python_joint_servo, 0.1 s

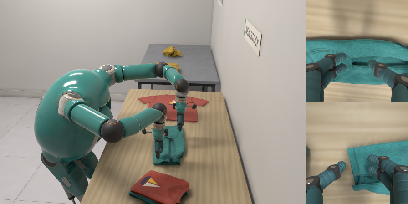R joints 99 61 -70 109 -89 86 151, 474 -137 63, -1 4 -100, -16 99 4, 40, tips 0 -29 146, 12 28 147, -12 28 147. L joints 110 48 -74 88 -86 92 -17, 543 91 109, 0 2 -100, 17 -99 -2, 40, tips 0 29 145, 12 -28 147, -12 -28 147. Torso joints 407. Base. Camera 791 -1546 945, -22 89 -39, 97 24 1
right.servo_j([1.724, 1.063, -1.221, 1.899, -1.556, 1.507, 2.633])
right.gripper.move(0.040)
right.move_thumb(0.000, -0.029, 0.146)
right.move_index(0.012, 0.028, 0.147)
right.move_middle(-0.012, 0.028, 0.147)
left.servo_j([1.921, 0.846, -1.289, 1.531, -1.500, 1.598, -0.297])
left.gripper.move(0.040)
left.move_thumb(0.000, 0.029, 0.145)
left.move_index(0.012, -0.028, 0.147)
left.move_middle(-0.012, -0.028, 0.147)
torso.move(0.407)
base.move(0.000, 0.000, 0.000)

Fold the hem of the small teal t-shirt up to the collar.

right.servo_j([1.697, 1.076, -1.207, 1.909, -1.547, 1.469, 2.630])
right.move_middle(-0.012, 0.027, 0.146)
left.servo_j([1.942, 0.730, -1.300, 1.418, -1.517, 1.596, -0.292])
left.move_thumb(0.000, 0.029, 0.146)
